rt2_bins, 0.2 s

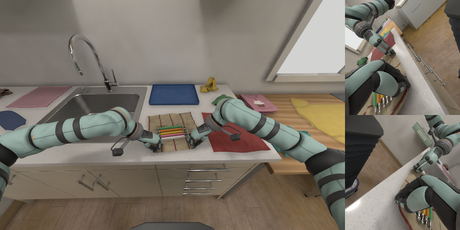R 425 -100 934, 0 0 -100, -13 99 0, 0, tips 12 41 101, 18 46 105, 4 46 105. L 403 75 933, 0 -1 -100, -19 98 0, 0, tips 11 -44 100, 18 -39 102, 4 -46 105. Base. Head 0 35. Camera 154 0 1363, 73 0 -68, 0 -100 0

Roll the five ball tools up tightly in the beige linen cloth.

0 130 129 134 128 130 132 255 128 129 127 128 128 128 128 128 128 130 129 133 128 130 122 255 128 128 128 128 128 128 128 128 128 128 128 128 128 128
